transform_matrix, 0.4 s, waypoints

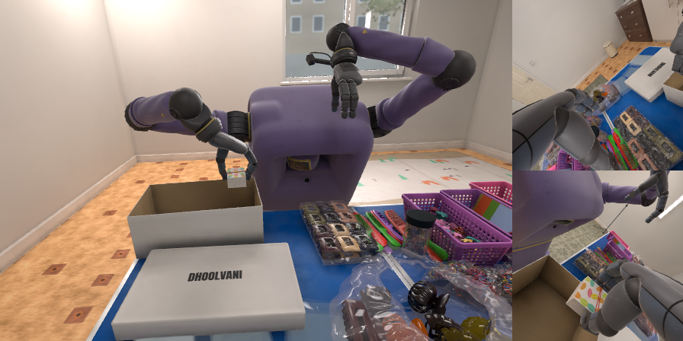R 534 -246 178, -1 1 -100, -7 100 1, 39, tips 17 13 106, 26 67 107, 7 67 107. L 476 26 317, 0 0 -100, -100 0 0, 83, tips 17 11 104, 26 -92 107, 7 -92 107. Camera 1147 -211 409, -94 2 -34, 4 100 -4
right matrix: -0.998 -0.067 -0.005 0.534 -0.067 0.998 0.006 -0.246 0.005 0.007 -1.000 0.178; gripper: 0.039; thumb: 0.017 0.013 0.106; index: 0.026 0.067 0.107; middle: 0.007 0.067 0.107
left matrix: -0.001 -1.000 0.002 0.476 -1.000 0.001 0.000 0.026 0.000 -0.002 -1.000 0.317; gripper: 0.083; thumb: 0.017 0.011 0.104; index: 0.026 -0.092 0.107; middle: 0.007 -0.092 0.107

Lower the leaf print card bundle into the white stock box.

right matrix: -0.998 -0.068 -0.009 0.503 -0.068 0.998 0.003 -0.298 0.008 0.004 -1.000 0.121; gripper: 0.024; thumb: 0.019 0.029 0.103; index: 0.026 0.056 0.104; middle: 0.007 0.061 0.106
